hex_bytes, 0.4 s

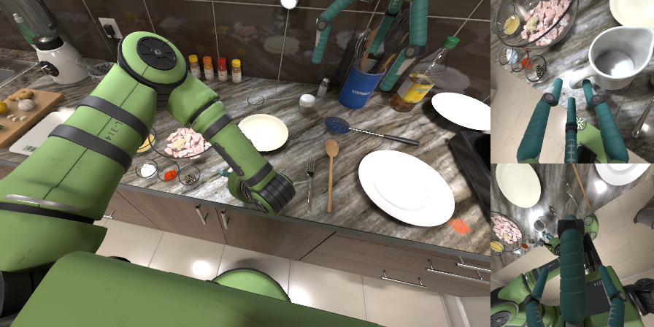R 163 151 282, 0 100 0, 98 0 -20, 102. L -45 486 295, -43 70 57, 81 1 59, 37. Camera 1429, 0 81 58, 100 0 0

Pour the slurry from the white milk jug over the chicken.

8008008008008008000008198048D0800800800A2C
